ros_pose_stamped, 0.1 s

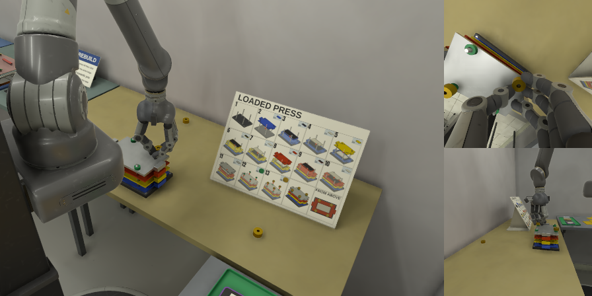R 385 123 114, -3 -4 -100, 73 -68 0, 11, tips 0 -17 174, 30 14 178, 0 17 178, -30 -3 172. Base. Camera -145 -646 794, 60 55 -58, 71 -70 7
pose: {position: {x: 0.3853, y: 0.1226, z: 0.1142}, orientation: {x: 0.916, y: 0.401, z: -0.021, w: 0.010}}
gripper: {position: 0.0115}
thumb: {thumb_x: 0.0000, thumb_y: -0.0175, thumb_z: 0.1744}
index: {index_x: 0.0303, index_y: 0.0139, index_z: 0.1777}
middle: {middle_x: 0.0000, middle_y: 0.0173, middle_z: 0.1777}
ring: {ring_x: -0.0303, ring_y: -0.0033, ring_z: 0.1718}
base: {forward: 0.0000, left: 0.0000, turn_left: 0.000}

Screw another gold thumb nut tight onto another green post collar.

pose: {position: {x: 0.3858, y: 0.1227, z: 0.1151}, orientation: {x: 0.936, y: 0.352, z: -0.021, w: 0.009}}
gripper: {position: 0.0000}
thumb: {thumb_x: 0.0000, thumb_y: 0.0054, thumb_z: 0.1632}
index: {index_x: 0.0303, index_y: -0.0023, index_z: 0.1708}
middle: {middle_x: 0.0000, middle_y: 0.0011, middle_z: 0.1716}
ring: {ring_x: -0.0303, ring_y: -0.0033, ring_z: 0.1716}
